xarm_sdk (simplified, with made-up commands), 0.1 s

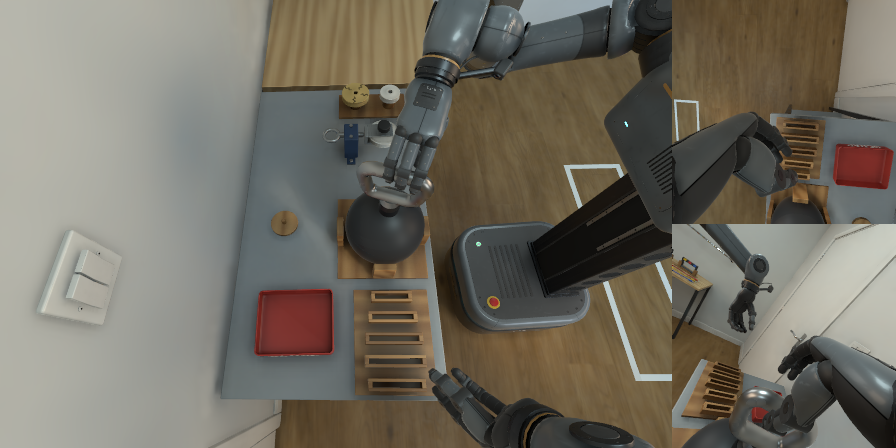R 580 45 310, 17 34 -92, 41 83 38, 57, tips 17 5 124, 26 78 125, 6 79 125, -15 77 121. L 575 359 234, 51 -65 -56, 36 -43 83, 20, tips 17 -29 124, 25 -65 125, 6 -65 124, -14 -65 121. Camera 707 340 774, 1 -42 -91, -100 6 -4
right.set_servo_cartesian([579.8, 45.2, 310.3, 157.6, -0.3, 153.6])
right.set_gripper_position(507)
right.move_thumb(17.0, 4.8, 123.7)
right.move_index(26.4, 78.3, 125.2)
right.move_middle(5.6, 78.8, 124.5)
right.move_ring(-15.3, 77.3, 121.1)
left.set_servo_cartesian([574.8, 358.6, 233.7, 124.2, 1.0, 38.7])
left.set_gripper_position(175)
left.move_thumb(17.3, -28.9, 124.0)
left.move_index(25.2, -65.2, 124.7)
left.move_middle(5.6, -65.1, 124.4)
left.move_ring(-14.2, -65.4, 121.2)

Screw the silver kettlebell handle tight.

right.set_servo_cartesian([593.6, 34.5, 303.6, 164.6, -0.1, 156.1])
right.set_gripper_position(476)
right.move_thumb(17.0, 10.8, 123.7)
right.move_index(26.6, 75.9, 124.7)
right.move_middle(5.6, 77.2, 124.5)
right.move_ring(-15.2, 76.3, 121.1)
left.set_servo_cartesian([575.0, 358.8, 233.6, 124.2, 1.0, 38.7])
left.set_gripper_position(174)
left.move_thumb(17.2, -29.0, 124.0)
left.move_index(25.2, -65.0, 124.7)
left.move_middle(5.6, -64.8, 125.1)
left.move_ring(-14.2, -65.8, 121.1)
